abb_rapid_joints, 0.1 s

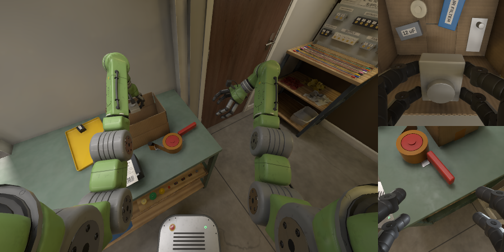R joints 12 30 57 22 105 -151 64, 617 -153 1060, -3 64 -76, 100 5 0, 85, tips 19 -50 147, 18 50 146, -18 50 146, -18 -50 146. L joints 8 25 65 27 48 -138 -17, 642 292 1047, 15 9 -98, -51 86 1, 45, tips 19 31 146, 18 -30 146, -18 -30 146, -18 30 146. Torso joints 722. Base. Head 0 52. Camera 110 -2 1561, 61 0 -79, 0 -100 0
T_ROB_R: MoveAbsJ [12.1,29.8,57.3,22.1,105.5,-150.9,63.8], vmax, fine, tool0;
T_ROB_R: g_MoveTo 84.6;
T_ROB_R: Set_thumb [18.6,-50.2,146.6];
T_ROB_R: Set_index [18.4,50.4,146.4];
T_ROB_R: Set_middle [-18.4,49.9,146.4];
T_ROB_R: Set_ring [-18.4,-50.1,146.4];
T_ROB_L: MoveAbsJ [7.9,24.6,65.0,27.5,48.0,-137.8,-16.8], vmax, fine, tool0;
T_ROB_L: g_MoveTo 44.5;
T_ROB_L: Set_thumb [18.9,30.6,146.1];
T_ROB_L: Set_index [18.4,-29.9,146.2];
T_ROB_L: Set_middle [-18.4,-30.3,146.4];
T_ROB_L: Set_ring [-18.4,30.2,146.5];
Set_torso [722.0];
Set_base [0.0,0.0,0.0];
Set_head [-0.1,52.1];

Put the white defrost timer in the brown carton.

T_ROB_R: MoveAbsJ [12.2,30.4,59.4,19.4,105.6,-151.0,63.9], vmax, fine, tool0;
T_ROB_R: g_MoveTo 85.2;
T_ROB_R: Set_thumb [18.4,-49.8,146.5];
T_ROB_R: Set_index [18.4,50.8,146.4];
T_ROB_R: Set_middle [-18.4,50.3,146.3];
T_ROB_R: Set_ring [-18.4,-50.5,146.4];
T_ROB_L: MoveAbsJ [8.2,21.6,59.2,32.3,43.4,-130.5,-21.9], vmax, fine, tool0;
T_ROB_L: g_MoveTo 29.9;
T_ROB_L: Set_thumb [18.9,17.3,142.6];
T_ROB_L: Set_index [18.4,-9.8,140.4];
T_ROB_L: Set_middle [-18.4,-11.1,141.4];
T_ROB_L: Set_ring [-18.4,9.8,140.7];
Set_torso [712.4];
Set_head [-0.2,52.0];
